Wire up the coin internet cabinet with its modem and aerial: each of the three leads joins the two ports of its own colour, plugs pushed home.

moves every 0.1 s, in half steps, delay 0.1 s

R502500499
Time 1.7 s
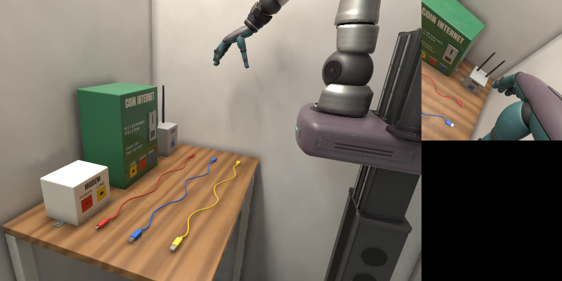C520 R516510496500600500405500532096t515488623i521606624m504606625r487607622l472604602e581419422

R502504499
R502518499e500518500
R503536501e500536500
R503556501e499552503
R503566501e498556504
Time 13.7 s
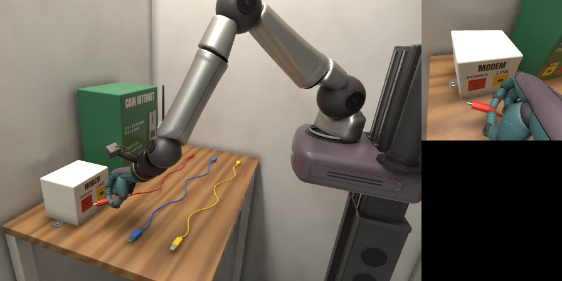C520 R436599392462590477447499584000t517536606i519553607m507545563r490543556l478542551e511477403

R522496493500550500500t501508496i501493496
R517500493500550500500t501506497i499495497
R513504494500550500500
R508508494498550501500
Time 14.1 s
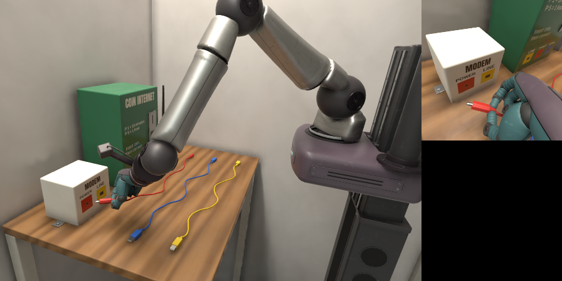C520 R438598391457589488472500596000t517537606i519554608m507545563r490543556l478542551e511479398

R505512497498550501500
R499514498499550503500
R496518501501550502500
R488522501499550503500
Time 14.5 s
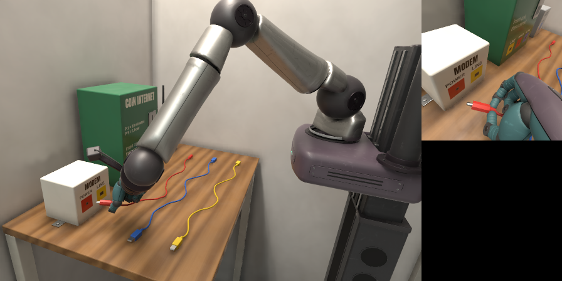C520 R438600391454589500500500600000t517537606i519554608m507545563r490543556l478542551e508485396

R484524501498550501500
R482524505498544501500
R482524505498538501500
R487518506500526500500
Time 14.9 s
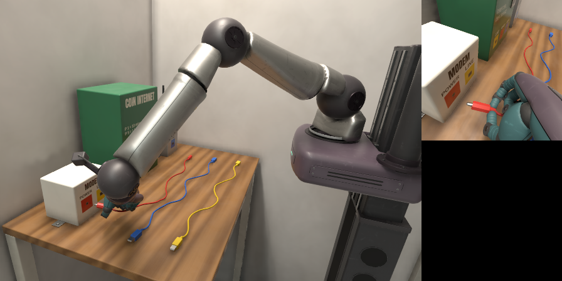C520 R436604392455589512526501597000t517537606i519554608m507545563r490543556l478542551e504495394

hold
R499502503500506500500
hold
hold
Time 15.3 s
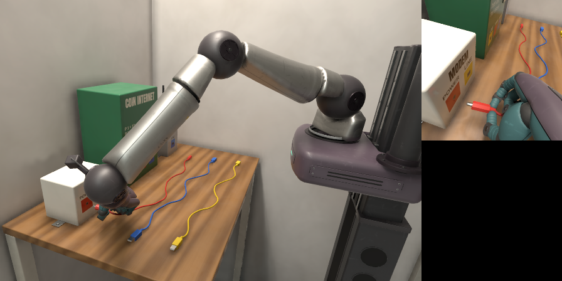C520 R434606392457589515535501594000t517537606i519554608m507545563r490543556l478542551e502501393

hold
R494496502498506497500
R488496503494514492500
R480494506494520487500
R478494507494520487500
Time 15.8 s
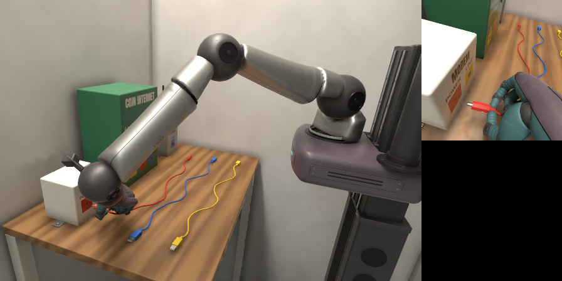C520 R433606393459590516539501592000t517537606i519554608m507545563r490543556l478542551e502502394

R478494507494514492500
R483496507497508495500
R486496507
R489498505
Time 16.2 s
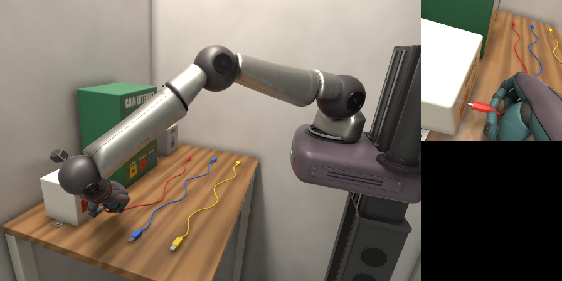C520 R430606394465592516546501589000t517537606i519554608m507545563r490543556l478542551e500508395

R491496504
R492496503
R492494503t502507497i501493497
R491494501499500503500t503508496i502492496
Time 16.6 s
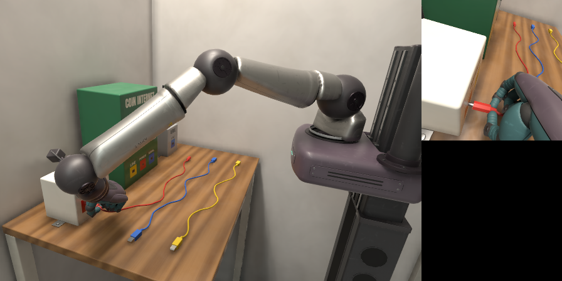C520 R428605394466593516546501589000t516537606i519554608m507545563r490543556l478542551e500510395

R491492501501500504500t503510496i502490495
R488492501502500506500t503511495i502489494
Rt503511494i501488493
Rt503512493i501487492
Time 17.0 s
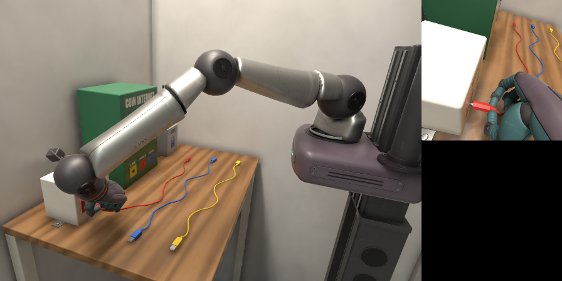C520 R428605393464592517546502589000t516538606i519555608m507545563r490543556l478542551e500511395

hold
hold
hold
R492494506501500504500
R487494506503500508500
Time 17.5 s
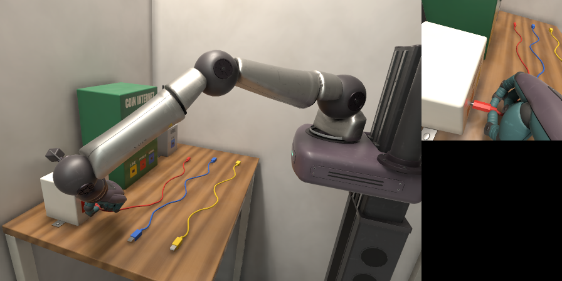C520 R427605393464592517546502589000t516538606i519555608m507545563r490543556l478542551e500511394

R483494507504500509500
R481494508504498509500
R478494507503498508500
R477492509
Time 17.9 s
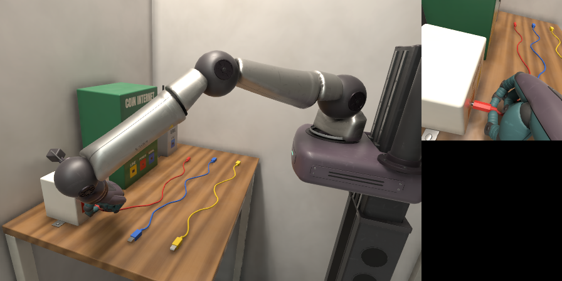C520 R427605393461590519547502588000t516538606i519555608m507545563r490543556l478542551e500511394

hold
hold
hold
R491494504t504511494i502487493
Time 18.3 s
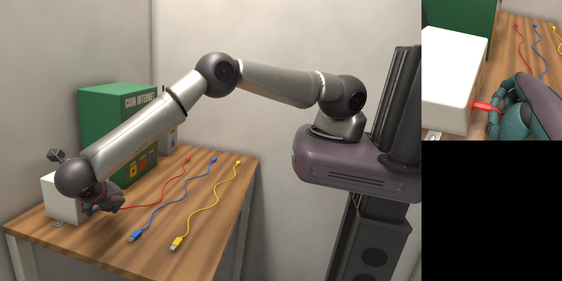C520 R426605394460589519547502588000t515539605i519555608m507545563r490543556l478542551e500512393

R498496504t503506496i501492495m500499502r500499502l500499501
R502496503t503498500i500502499m500498507r500498505l501498505
R504498502t502491501i499509500r500496507l500499506
Rt502490502i499510501r500498507l501499507
